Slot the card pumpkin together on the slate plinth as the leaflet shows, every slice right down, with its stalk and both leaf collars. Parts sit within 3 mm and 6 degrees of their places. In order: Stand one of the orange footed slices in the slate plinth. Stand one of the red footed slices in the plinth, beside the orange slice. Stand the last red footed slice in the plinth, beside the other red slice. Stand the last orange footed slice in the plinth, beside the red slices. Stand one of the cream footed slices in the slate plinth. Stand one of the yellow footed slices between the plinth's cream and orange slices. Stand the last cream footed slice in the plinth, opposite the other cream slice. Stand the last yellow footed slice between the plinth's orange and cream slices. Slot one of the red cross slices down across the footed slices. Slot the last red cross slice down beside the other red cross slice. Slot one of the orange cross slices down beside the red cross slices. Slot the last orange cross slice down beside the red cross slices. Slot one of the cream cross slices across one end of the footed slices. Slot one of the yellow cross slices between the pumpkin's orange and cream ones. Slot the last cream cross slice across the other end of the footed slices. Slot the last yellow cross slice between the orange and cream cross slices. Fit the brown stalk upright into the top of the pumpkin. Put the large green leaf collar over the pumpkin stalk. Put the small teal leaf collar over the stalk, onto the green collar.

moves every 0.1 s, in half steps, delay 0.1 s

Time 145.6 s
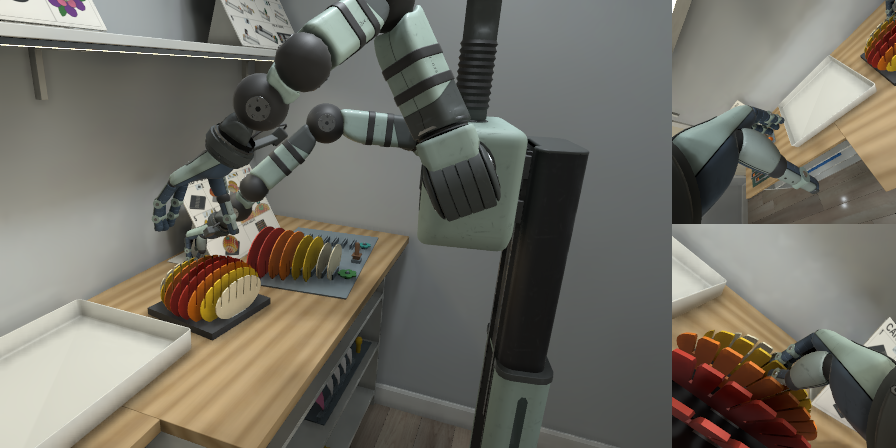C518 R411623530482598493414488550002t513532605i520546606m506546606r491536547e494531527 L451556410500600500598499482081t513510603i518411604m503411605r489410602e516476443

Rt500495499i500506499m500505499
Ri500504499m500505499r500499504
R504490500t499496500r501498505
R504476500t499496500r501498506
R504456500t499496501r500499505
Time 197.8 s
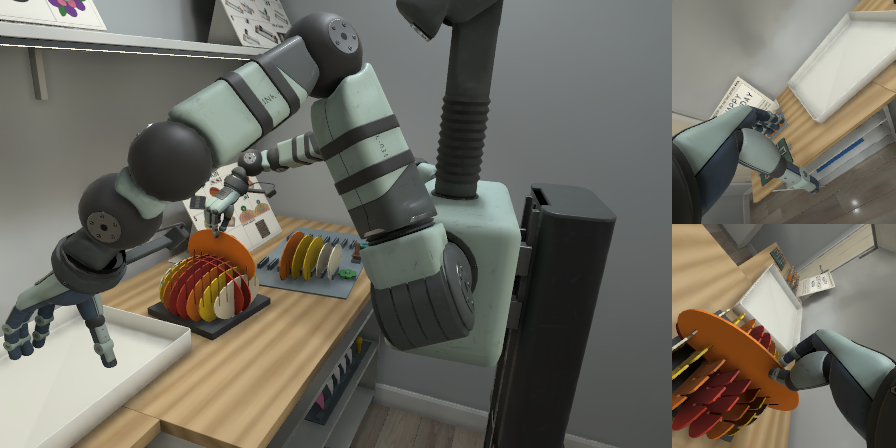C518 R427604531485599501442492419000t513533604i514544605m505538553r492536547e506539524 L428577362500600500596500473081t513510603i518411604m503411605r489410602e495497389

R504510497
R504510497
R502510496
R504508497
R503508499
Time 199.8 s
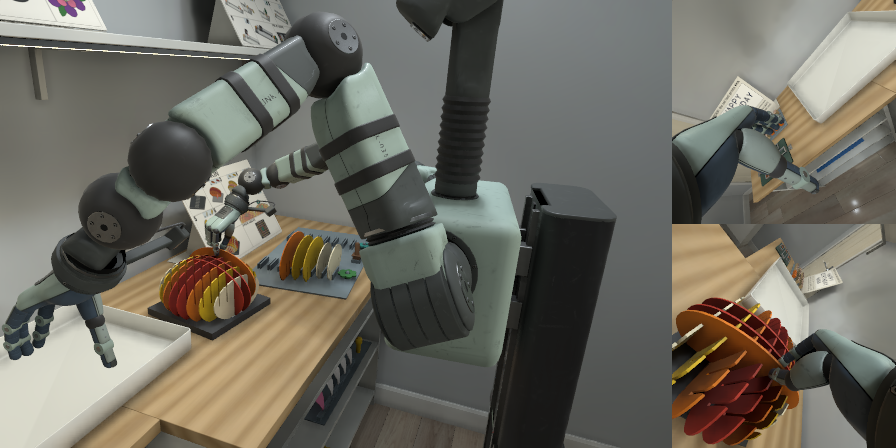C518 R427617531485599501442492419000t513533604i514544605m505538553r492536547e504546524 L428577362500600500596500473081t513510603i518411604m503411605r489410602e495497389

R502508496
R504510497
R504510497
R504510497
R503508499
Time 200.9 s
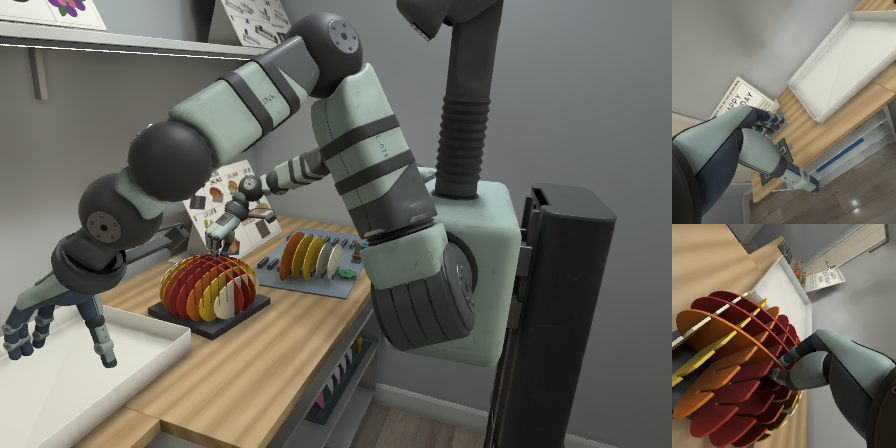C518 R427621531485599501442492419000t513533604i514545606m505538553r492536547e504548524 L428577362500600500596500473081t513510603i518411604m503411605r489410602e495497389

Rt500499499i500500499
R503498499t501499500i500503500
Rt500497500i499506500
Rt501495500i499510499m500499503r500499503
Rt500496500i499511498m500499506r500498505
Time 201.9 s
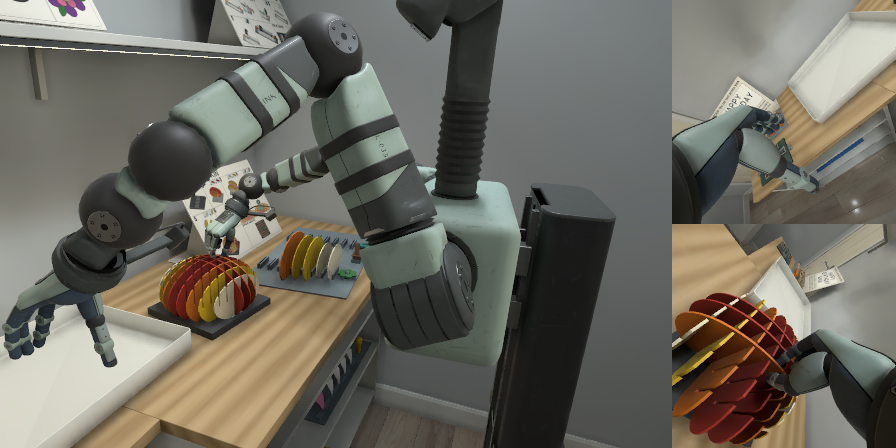C518 R427617531485599501442492419005t513526604i513552605m505536561r492534555e504545524 L427577362500600500596499473081t513510603i518411604m503411605r489410602e495497389

R513438509500506500500m500500501
R534454535503522499500i500499500m500500501
R553476560503538499500
R564490574503548499500
R566496579504552497500e550454511
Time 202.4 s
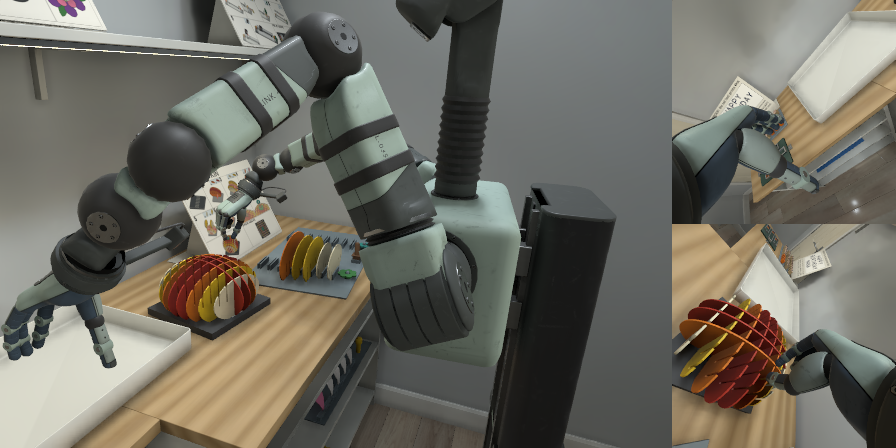C518 R437607542487599506424493436004t513527604i513552605m505536562r492534555e513531525 L428577362500600500596500473081t513510603i518411604m503411605r489410602e495497389

R565498581504552497500
R566500579504550497500
R566498579504550497500
R566498579504550497500
R566498579504550496500
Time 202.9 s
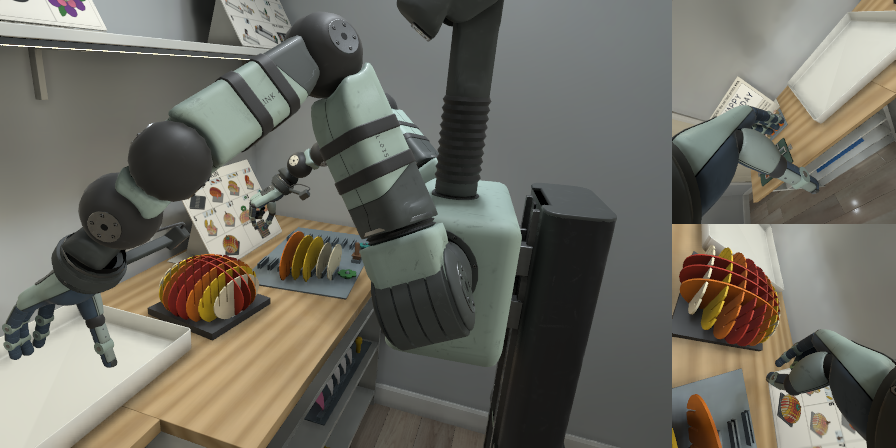C518 R454607565493599513403497477004t513527604i513551605m505536562r492534555e525522528 L428577362500600500596499473081t513510603i518411604m503411605r489410602e495497389

R566498579503550495500
R564500579502550496500
R561506575502548496500
R548524560502538496500
R533542541501526498500
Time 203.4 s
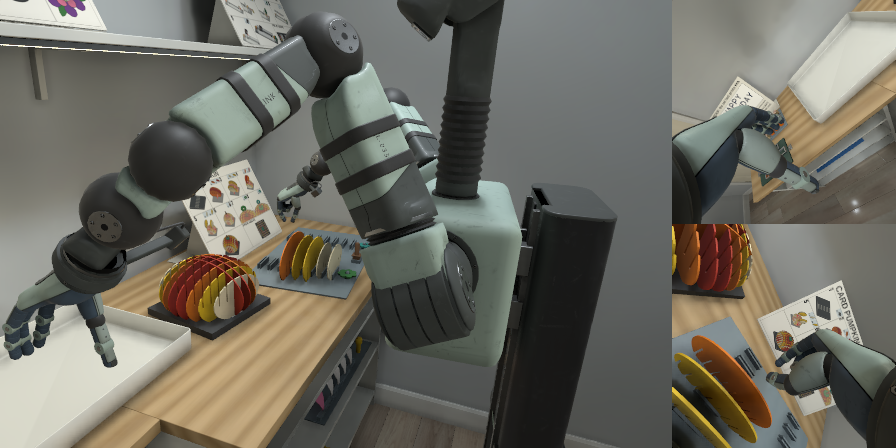C518 R469609584503599515401500517004t513527604i513551605m505536562r492534555e530521529 L428577362500600500596500473081t513510603i518411604m503411605r489410602e494497389

R517548520503514499500
R506542505
R501522498
R502504496500500500500
hold
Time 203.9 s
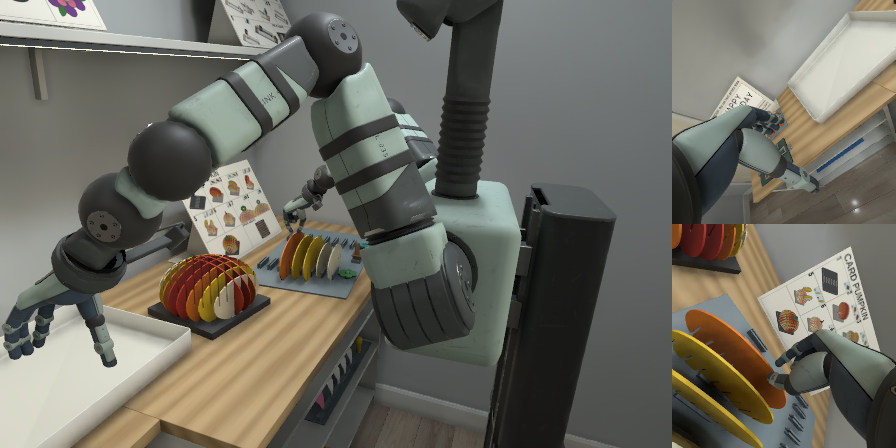C518 R472619588505599516403501526004t513527604i513551605m505536562r492534555e529527533 L427577362500600499596499473081t513510603i518411604m503411605r489410602e494497389

hold
hold
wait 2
R499498497
hold
hold
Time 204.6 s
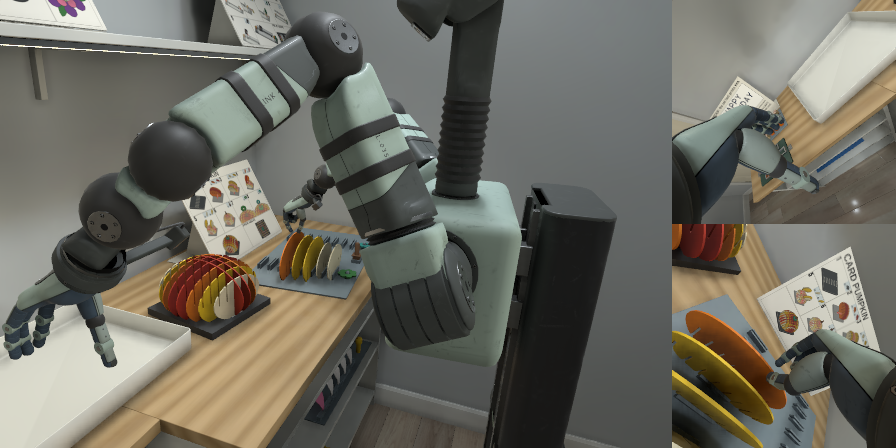C518 R472619588505599516403501526004t513527604i513551605m505536562r492534555e529527533 L428577362500600499596500473081t513510603i518411604m503411605r489410602e494497389

hold
R501508498
R501520498t500501500i500499500
R501524498t500502499i500497499
R501520498t500507498i501493498m500500498r500500498
R504512497t499500500i499500500m500500501r500501500
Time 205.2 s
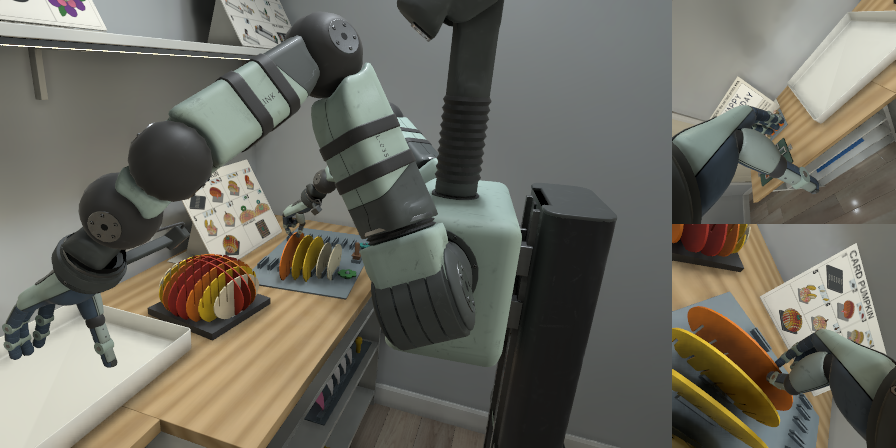C518 R472623588505599516403501526000t513530604i514548604m505536562r492534555e528530534 L428577362500600499596499473081t513510603i518411604m503411605r489410602e494497389

Rt500502500i500498500m500500499r500500499
R502498496t501505499i501496499m500500498r500500498
Rt500498501i500501501m500500501r500500501
Rt500500501i500499501
Rt500499500i499500500m500500501
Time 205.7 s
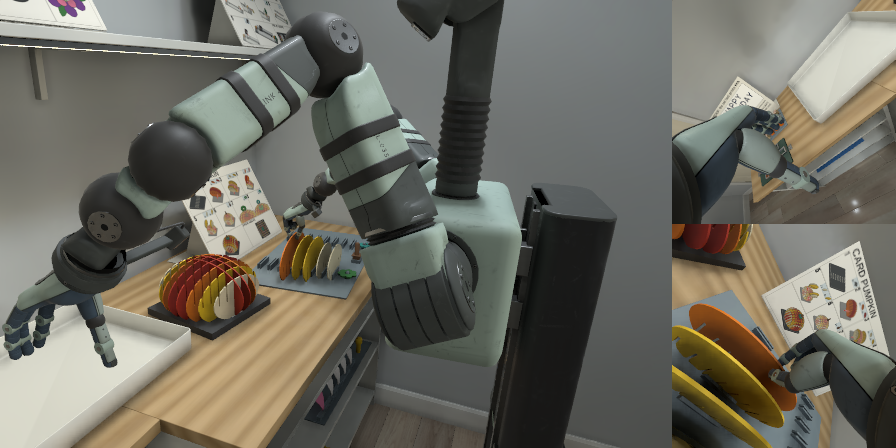C518 R472624588505599516403501526000t513531604i514548605m505536562r492534555e528531534 L428577362500600500596500473081t513510603i518411604m503411605r489410602e494497389

Rt500507498i501493497m500500498r500500498
Rt500509497i501492497
Rt500498501i500502501m500500501r500500501
Rt500501500i500499500m500500501r500500501
Rt501505498i501494498m500500498r500501498
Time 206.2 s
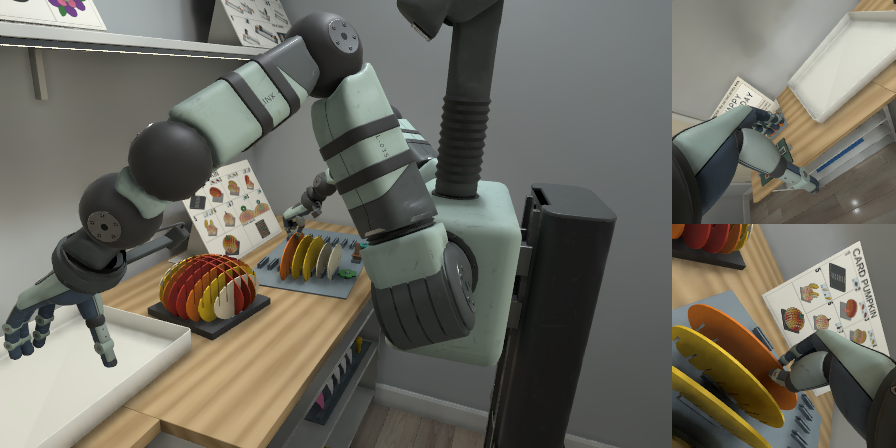C518 R472624588505599516403501526000t513532604i514546605m505536561r492534555e528531534 L428577362500600499596500473081t513510603i518411604m503411605r489410602e494497389

Rr500500497
Rt500507498i501494498
Rm500500497r500500498
Rr500500498
Ri501494498m500500497r500500498
R502494496m500500497r500500498
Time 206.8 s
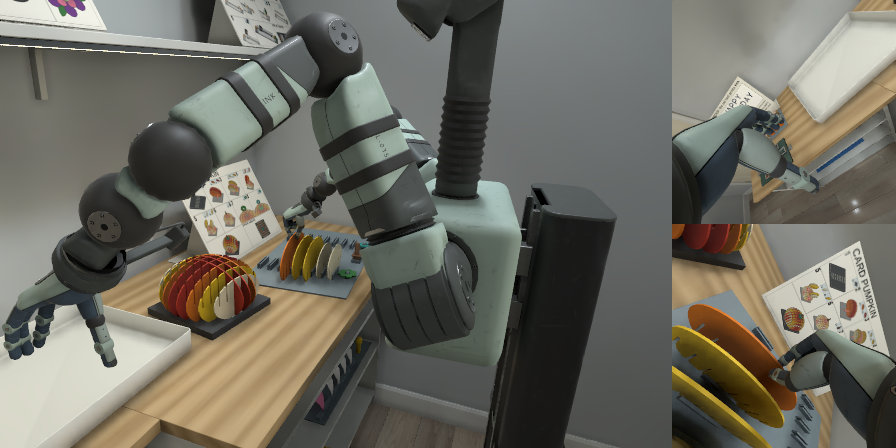C518 R472624588505599516403501526000t513533604i514545605m505536557r492534551e528531534 L428577362500600499596500473081t513510603i518411604m503411605r489410602e494497389

R500476496
R499456488i501493498m500500498r500501498
R495438466
R488430443
R485428428t501507498m500501499r500501499
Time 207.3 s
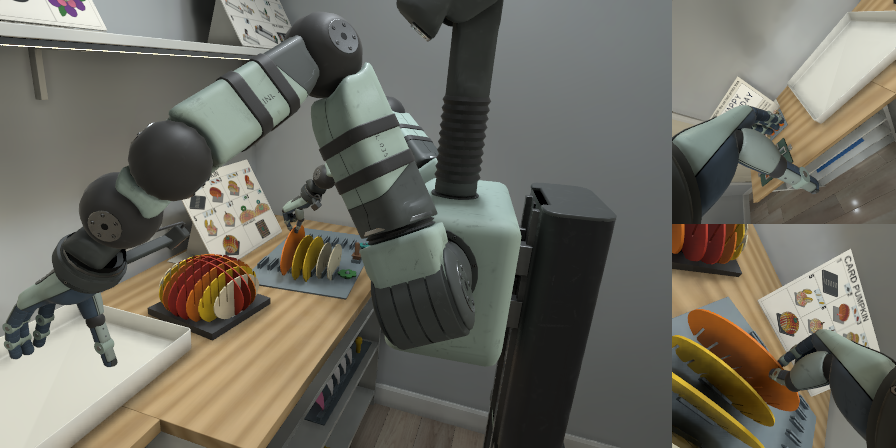C518 R471617585505599516403501526000t513533604i514545605m506537554r492535548e529524531 L428577362500600499596499473081t513510603i518411604m503411605r489410602e494497389

R483430422
R483432422
R483432422
R483432422
R484432425e512456444
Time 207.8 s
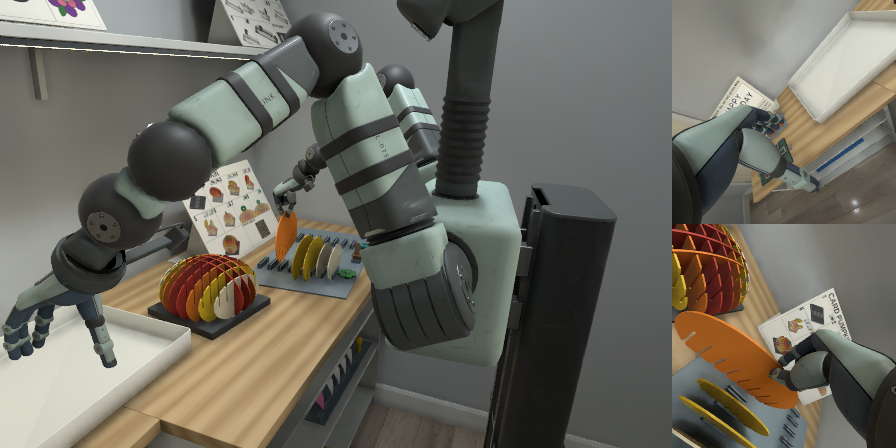C518 R466599566505599516403500526000t513533604i514545605m506538553r492536547e530507516 L428577362500600499596499473081t513510603i518411604m503411605r489410602e494498389

R486444435e512466454
R489456450
R495476473
hold
hold
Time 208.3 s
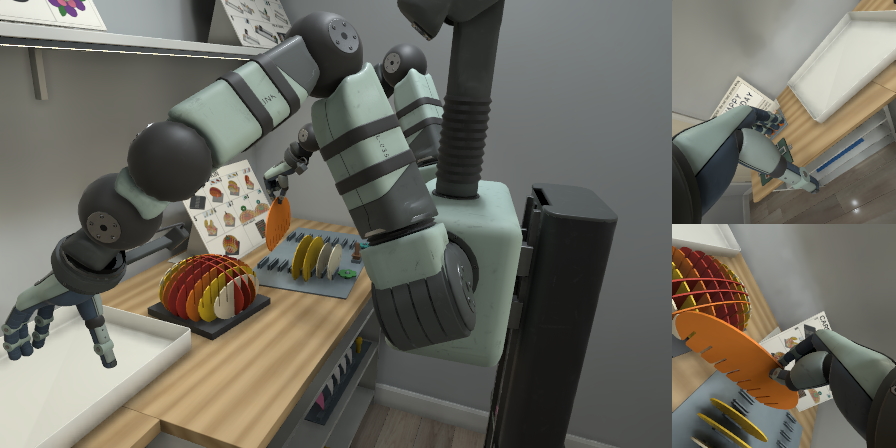C518 R463586551505599516403500526000t513533604i514545605m506538553r492536547e533498505 L428577362500600500596500473081t513510603i518411604m503411605r489410602e494497389

hold
hold
hold
hold
hold
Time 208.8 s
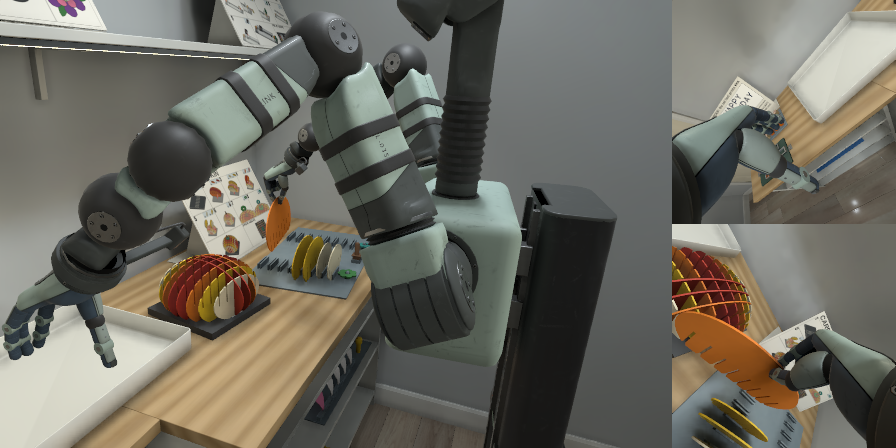C518 R463586551505599516403500526000t513533604i514545605m506538553r492536547e533498505 L428577362500600500596499473081t513510603i518411604m503411605r489410602e494497389

hold
R483498489499486502500
R461496480499472502500
R436498471500460504500
R421498461499450506500
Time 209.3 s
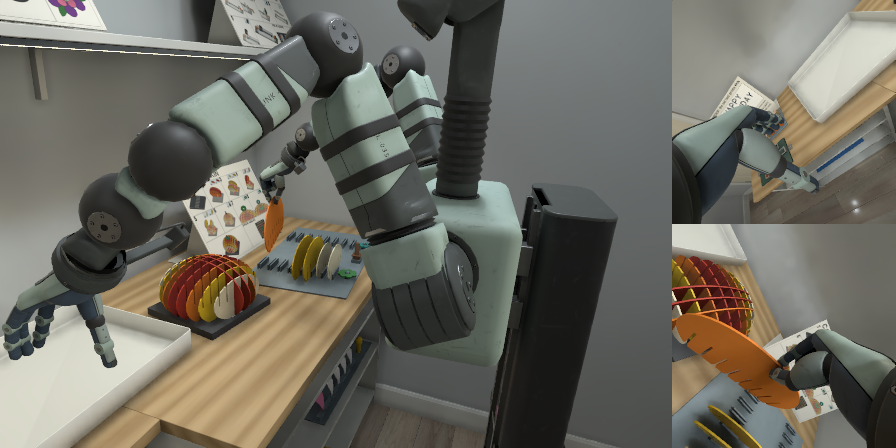C518 R457586549502599516401500513000t513533604i514545605m506538553r492536547e530501507 L428577362500600500596500473081t513510603i518411604m503411605r489410602e494497389

R416498454497444505500
R418496448496440504500
R423496439496440504500
R428496433496440504500
R434496427496440504500
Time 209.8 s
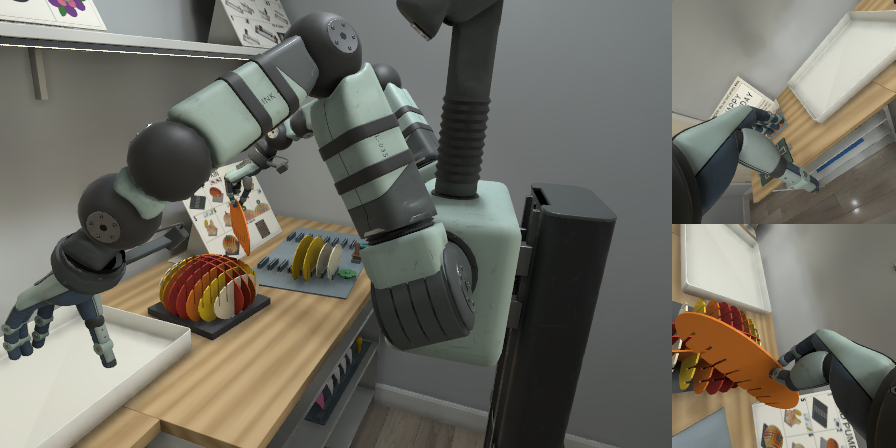C518 R435586535491599510408495461000t513533604i514545605m506538553r492536547e518512514 L427577362500600500596500473081t513510603i518411604m503411605r489410602e494497389

R438498422496442504500
R445498421494444504500
R452502425495450502500
R469512449497466501500
R487522471497482501500
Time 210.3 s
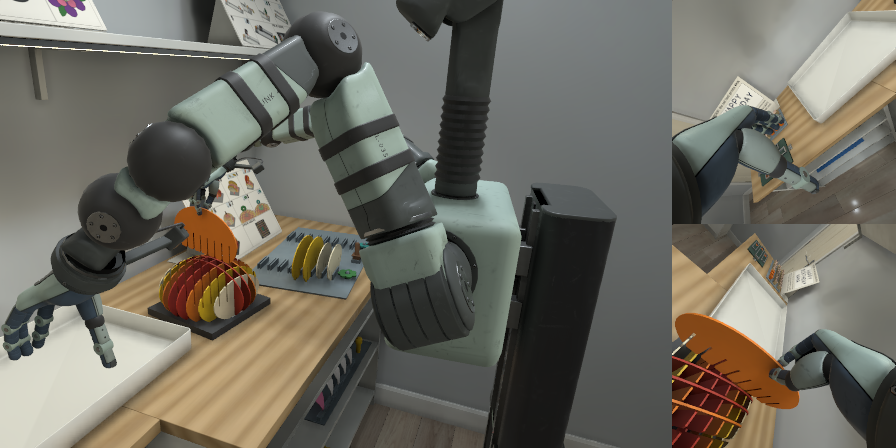C518 R419586516486599500438491422000t513533604i514545605m506538553r492536547e504528516 L427577362500600500596499473081t513510603i518411604m503411605r489410602e495497389

R499516488
R504506496499498502500
hold
hold
R501498498
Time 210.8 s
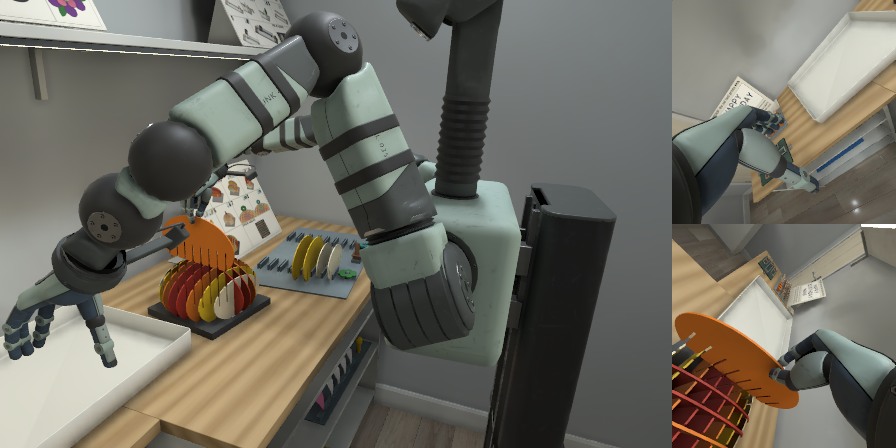C518 R418589514485599498442490419000t513533604i514545605m506538553r492536547e503530516 L428577362500600500596500473081t513510603i518411604m503411605r489410602e495497389

hold
hold
R504504497
R502508496
R502512496
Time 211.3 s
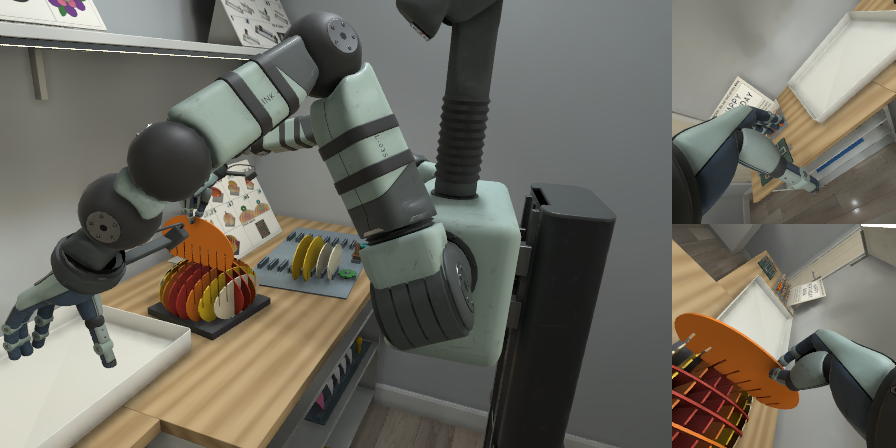C518 R418590514485599498442490419000t513533604i514545605m506538553r492536547e503531516 L428577362500600500596499473081t513510603i518411604m503411605r489410602e495497389

R501512498
R503516499
R504520497
R504524497
R502528496
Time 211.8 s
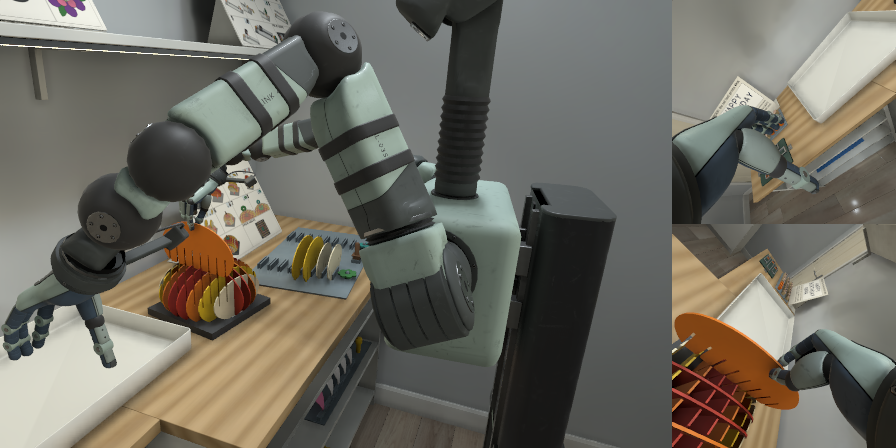C518 R418594514486599498442490419000t513533604i514545605m506538553r492536547e502532516 L427577362500600500596499473081t513510603i518411604m503411605r489410602e495497389

R501528498
R503524499
R503518499t502507498i501492497
R504512497
hold
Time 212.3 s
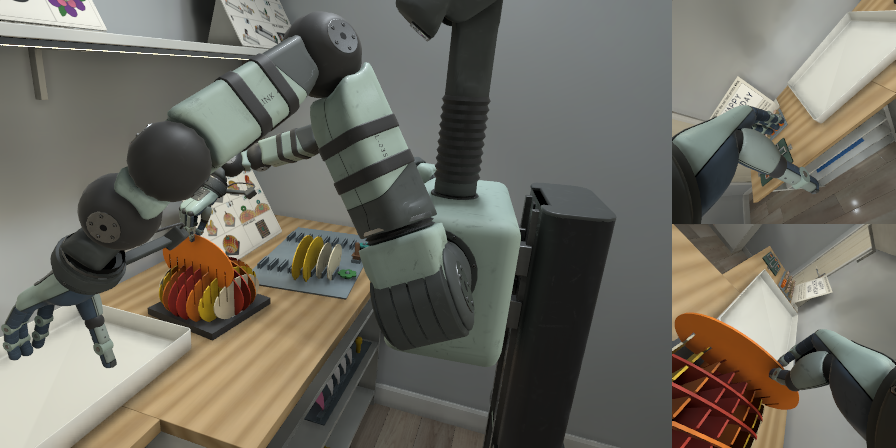C518 R418601514485599498442490419000t513533604i514544605m506538553r492536547e501536516 L427577362500600500596499473081t513510603i518411604m503411605r489410602e495497389

hold
hold
hold
R503498499500498500500
R503500499
R504506497
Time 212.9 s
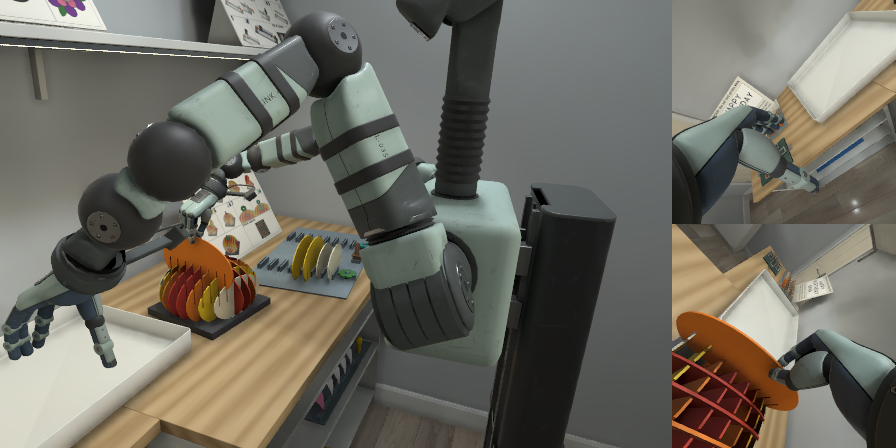C518 R418602514485599498442490419000t513533604i514544605m506538553r492536547e500536516 L428577362500600500596500473081t513510603i518411604m503411605r489410602e495497389

R504510497
R504510497
R503510499
R503510499
R504510497
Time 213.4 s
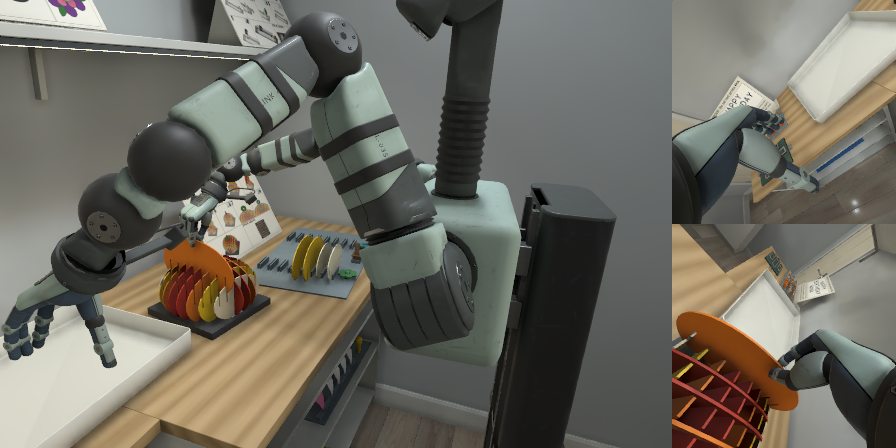C518 R418605514486599498443490419000t513533604i514544605m506538553r492536547e500538517 L428577362500600500596500473081t513510603i518411604m503411605r489410602e495497389

R504508497
R504510497
R504510497
R501510498
R501510498
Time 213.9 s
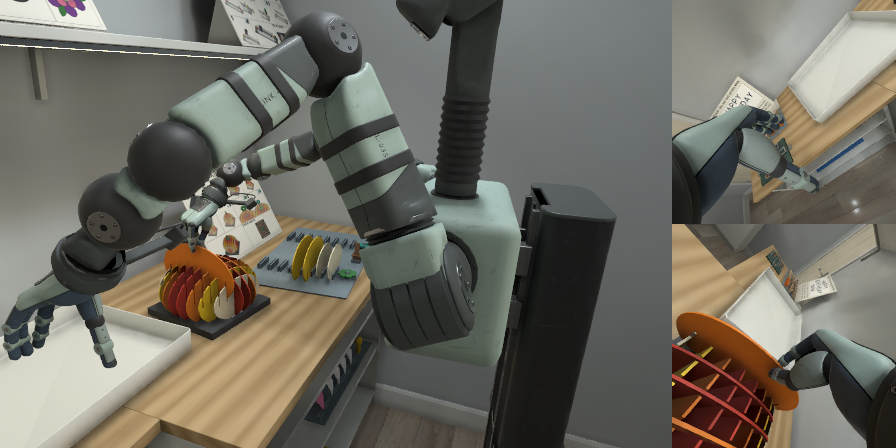C518 R418608514486599498442490419000t513533604i514544605m506538553r492536547e499539517 L428577362500600500596500473081t513510603i518411604m503411605r489410602e495497389

R504510497
R504508497
R504508497
R503510499
R503510499
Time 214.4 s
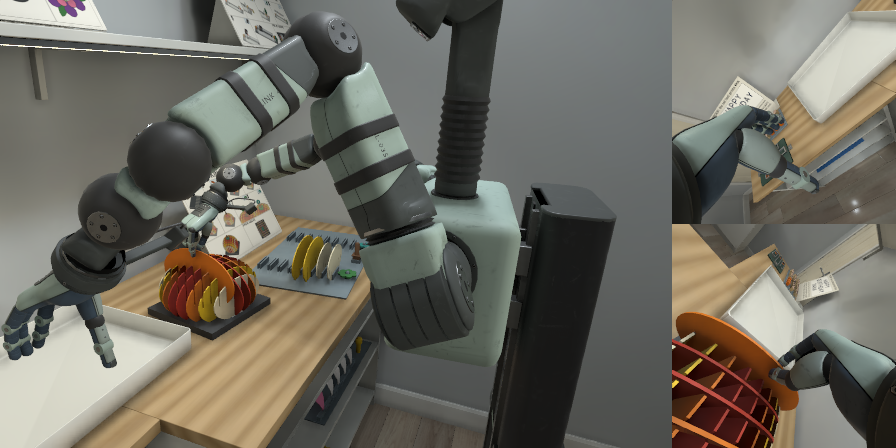C518 R418611514486599498443490419000t513533604i514544605m506538553r492536547e499541517 L428577362500600500596500473081t513510603i518411604m503411605r489410602e495497389

R503510499
R502510496
R502510496
R504508497
R503508499
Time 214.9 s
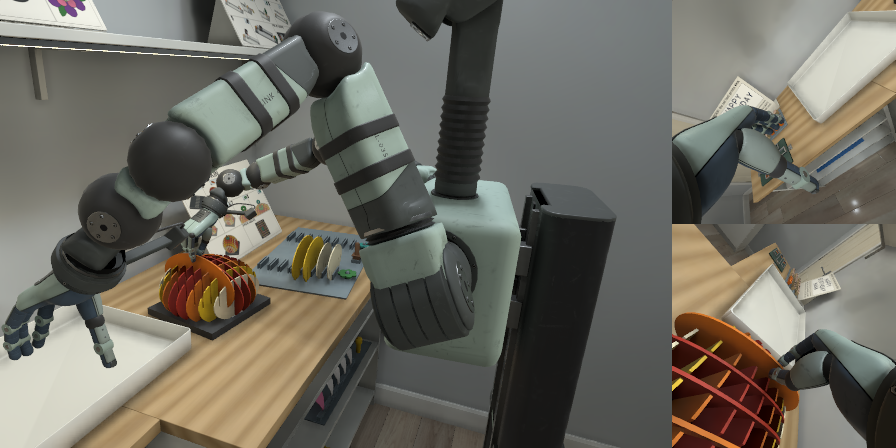C518 R418614513486599498442490419000t513533604i514544605m506538553r492536547e498543517 L428577362500600500596500473081t513510603i518411604m503411605r489410602e495497389

R503510499
R503510499
R504510497
R504510497
R504510497
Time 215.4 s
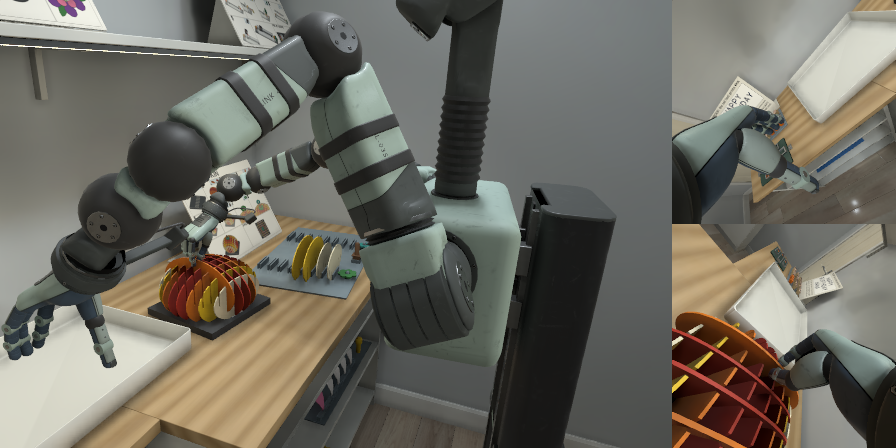C518 R418617514486599498443490419000t513533604i514544605m506538553r492536547e498545517 L427577362500600500596499473081t513510603i518411604m503411605r489410602e495497389

R501510498
R502510496
R504510497
R504508497
hold
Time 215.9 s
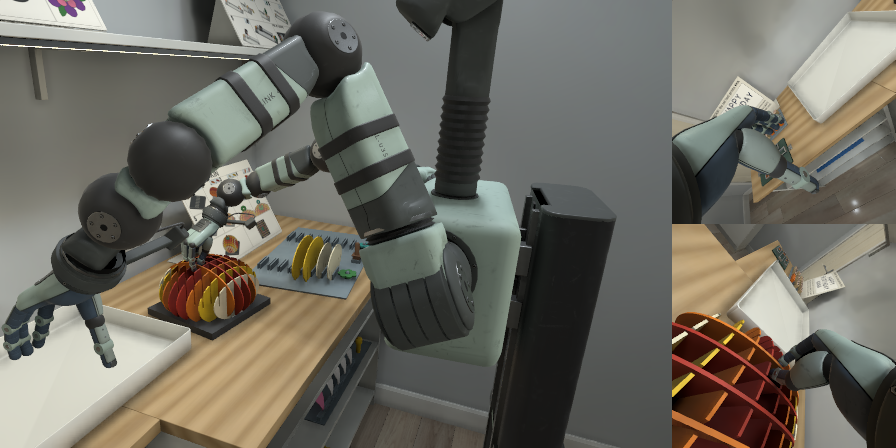C518 R418620514486599498443490419000t513533604i514544605m506538553r492536547e497547517 L428577362500600500596500473081t513510603i518411604m503411605r489410602e495497389

hold
Ri501493497
Rt501503499i501497499
R501498498t500499500i500501500
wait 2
R504498497t500499500i500501500
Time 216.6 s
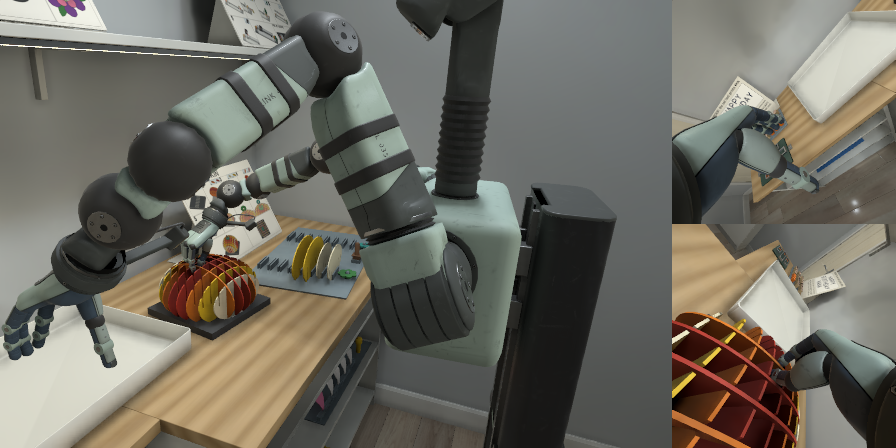C518 R418620513486599498443490419000t513531605i514545605m506538553r492536547e497547517 L428577362500600500596500473081t513510603i518411604m503411605r489410602e495497389

Rt500499500i499502500
Rt500496500i499504500
Rt500496500
hold
Rt500496500
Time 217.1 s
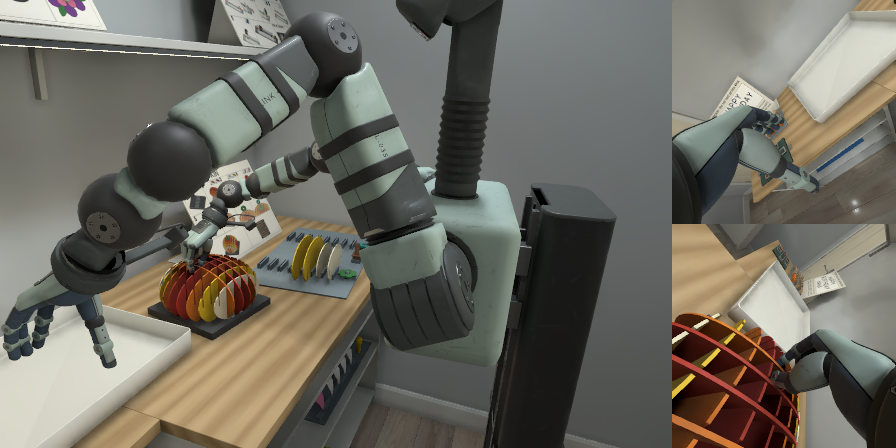C518 R418620513486599498443490419002t513529604i513549605m506538553r492536547e497547517 L427577362500600500596499473081t513510603i518411604m503411605r489410602e495497389

hold
hold
hold
R504476502
R504454504t500497500
R505438513t500499500i500501500
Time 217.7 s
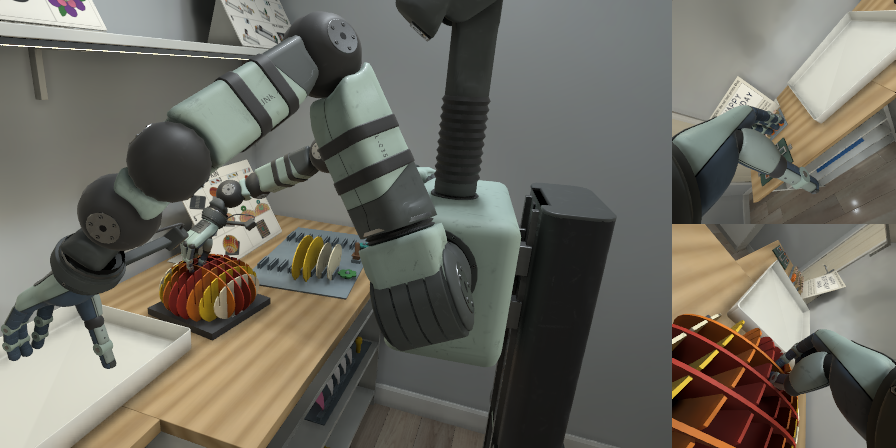C518 R417617514486599498442490419004t513526604i513549605m506538553r492536547e498544517 L427577362500600500596499473081t513510603i518411604m503411605r489410602e495497389

R505440527500502500500t500501500m500499504r500499503
R502458559500506500500i500502500m500499503r500498505
R506480592502510501500m500498504r500498506
R520496608503512499500m500500505r500499505
R531498609503514499500
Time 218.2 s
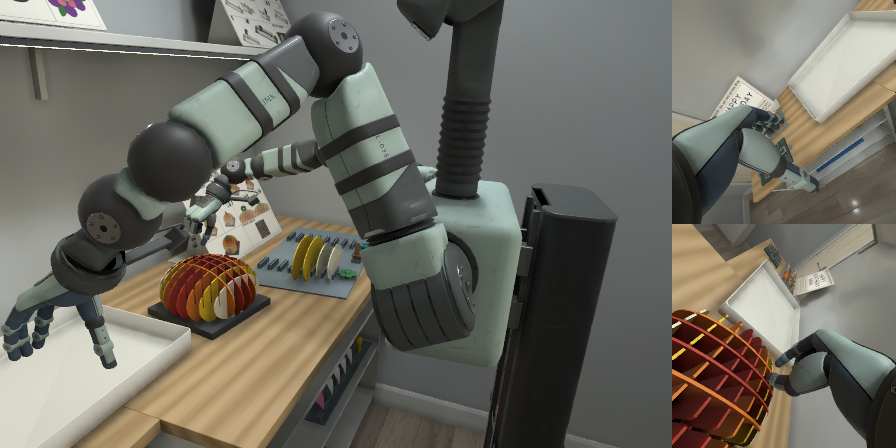C518 R418607526485599499439491421004t513527604i513551605m506536556r492534552e501547521 L428577362500600500596500473081t513510603i518411604m503411605r489410602e495497389

R549498600502518501500r500500502
R564498587502520501500m500500502
R580496573503522499500
R590498562503524499500
R599498552503526499500
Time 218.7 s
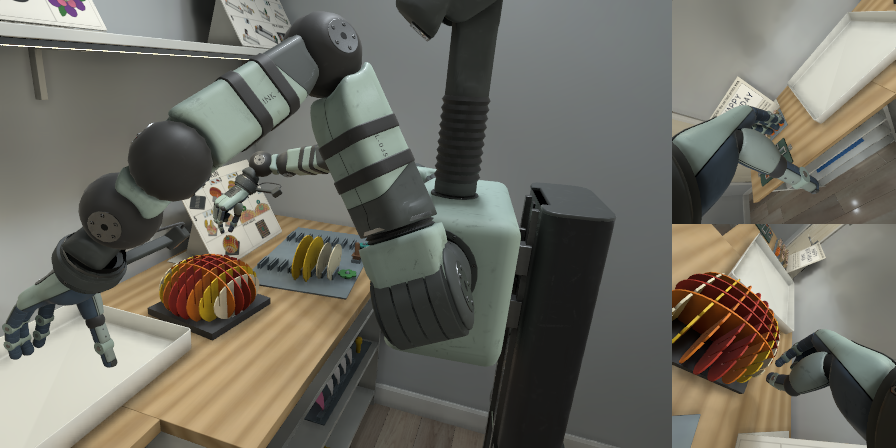C518 R433607554486599504426492434004t513527604i513551605m506536562r492534555e514544532 L428577362500600500596500473081t513510603i518411604m503411605r489410602e495497389

R604498543503528499500
R607496537503530499500e563424500
R608498534502532496500
R610498530502534496500
R610498530504536497500
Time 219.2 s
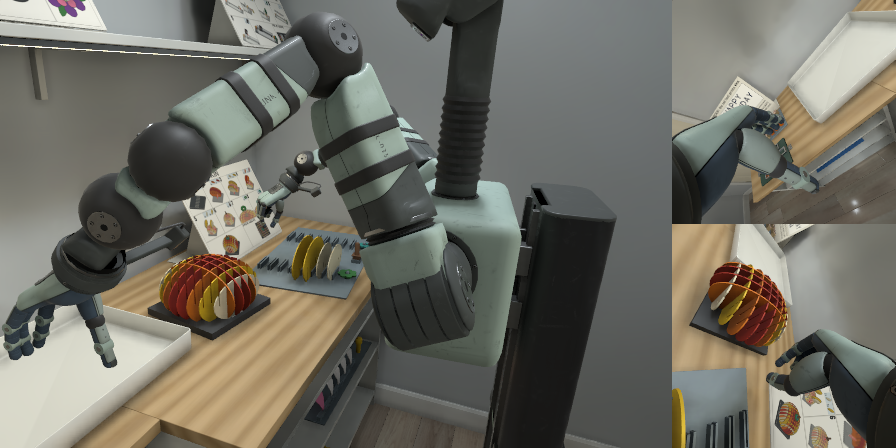C518 R461607565489599509410494456004t513527604i513551605m506536562r492534555e530525531 L428577362500600500596500473081t513510603i518411604m503411605r489410602e495498389

R607498531504540497500
R607498531503544495500
R607498533503550495500
R603502531503554495500e524466478
R594514531503554495500e504480484
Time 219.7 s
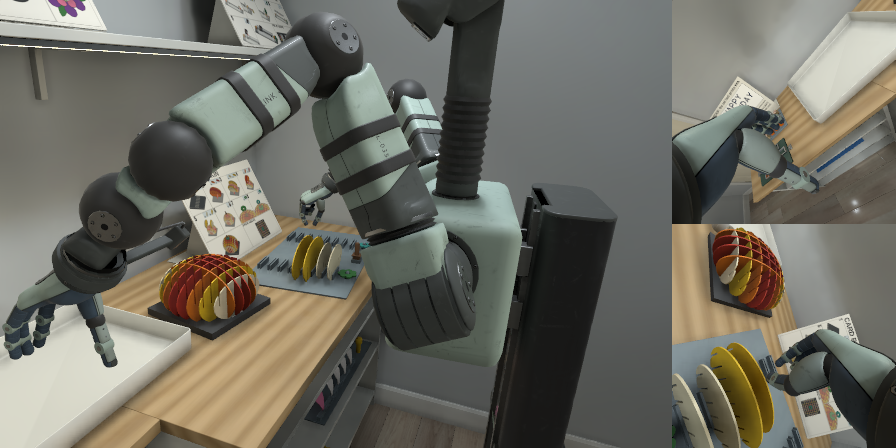C518 R490607575497599515400498496004t513527604i513551605m506536562r492534555e542513527 L428577362500600500596499473081t513510603i518411604m503411605r489410602e494498389

R578530528503548495500e496496496
R549550518500532496500
R523562507501516498500
R508560502
R504546497
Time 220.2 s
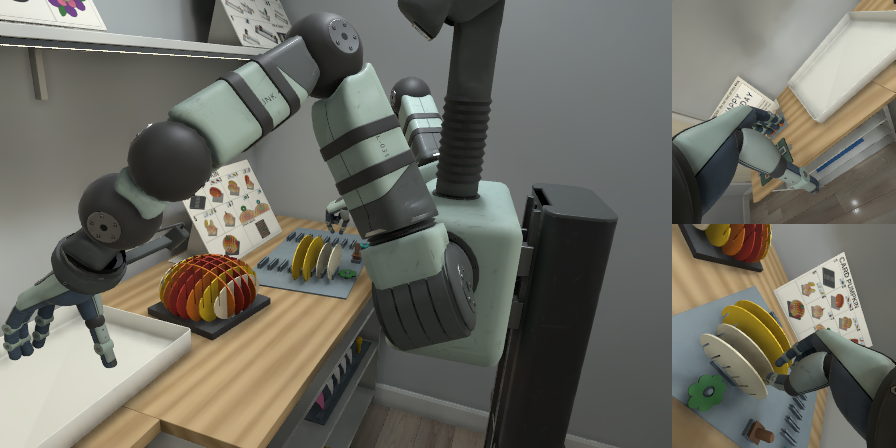C518 R504619580505599516403501526004t513527604i513551605m506536562r492534555e541518530 L428577362500600499596499473081t513510603i518411604m503411605r489410602e494498389

R500524496
R500506496500500500500
hold
hold
hold
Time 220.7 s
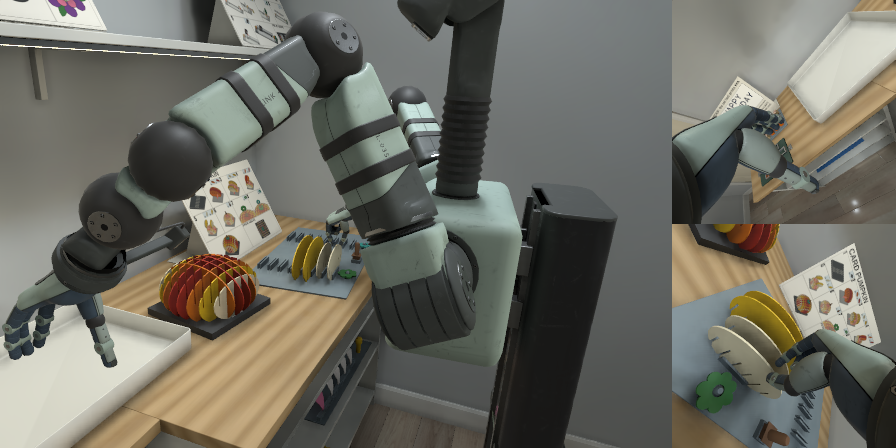C518 R504624580505599516403501526004t513527604i513551605m506536562r492534555e540520532 L428577362500600500596500473081t513510603i518411604m503411605r489410602e494497389

hold
R501508498
R500518496t500501500i500499500
R500524496
R499522497t500506499i500495499m500500499r500500499
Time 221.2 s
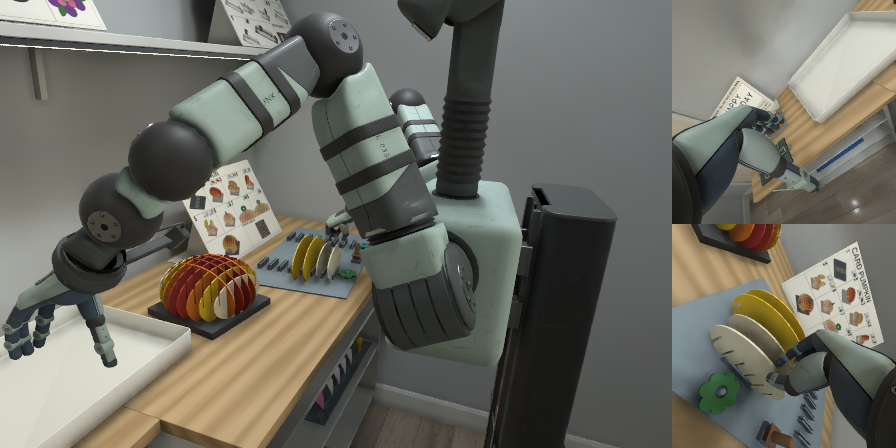C518 R504627580505599516403501526003t513527604i513551605m506536562r492534555e540522533 L428577362500600500596500473081t513510603i518411604m503411605r489410602e494498389

R499512497t500502500i500499500m500501501r500500501
Rt500503499i500497499m500501500r500500499
Rt500498501i500501501m499500501r500500501
Rt500501500i500499500r500500499
Rt501505499i501495499m500500498r500500498
Rt500501500i500498500m500500501r500500501
